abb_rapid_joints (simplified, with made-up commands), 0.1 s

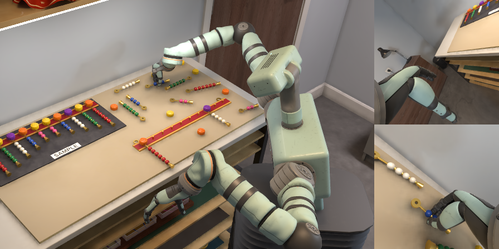R joints 126 95 -123 100 -135 82 -107, 552 -505 24, 0 0 -100, 48 -88 0, 10, tips 13 26 104, 18 48 106, 4 50 105. L joints 137 111 -95 123 115 -98 87, 476 373 182, 0 0 -100, -96 -29 0, 81, tips 13 10 103, 18 -89 104, 3 -90 105. Torso joints 133. Base. Camera 485 1325 1227, -3 -79 -61, -100 -3 9
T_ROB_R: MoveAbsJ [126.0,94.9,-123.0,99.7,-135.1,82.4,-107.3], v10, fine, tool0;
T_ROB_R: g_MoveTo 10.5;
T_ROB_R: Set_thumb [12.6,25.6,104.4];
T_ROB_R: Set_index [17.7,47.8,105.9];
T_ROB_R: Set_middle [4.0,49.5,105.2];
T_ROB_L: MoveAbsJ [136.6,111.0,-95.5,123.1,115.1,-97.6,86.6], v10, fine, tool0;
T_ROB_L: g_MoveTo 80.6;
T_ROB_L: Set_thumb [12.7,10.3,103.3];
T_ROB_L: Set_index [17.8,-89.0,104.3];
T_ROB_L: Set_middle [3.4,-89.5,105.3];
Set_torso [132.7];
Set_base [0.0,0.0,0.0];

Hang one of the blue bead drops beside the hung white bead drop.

T_ROB_R: MoveAbsJ [129.5,95.8,-122.4,100.5,-135.8,88.2,-110.3], v150, fine, tool0;
T_ROB_R: g_MoveTo 0.0;
T_ROB_R: Set_thumb [14.9,42.9,98.7];
T_ROB_R: Set_index [17.1,35.6,101.5];
T_ROB_R: Set_middle [4.2,44.4,103.1];
Set_base [0.0,0.1,0.0];
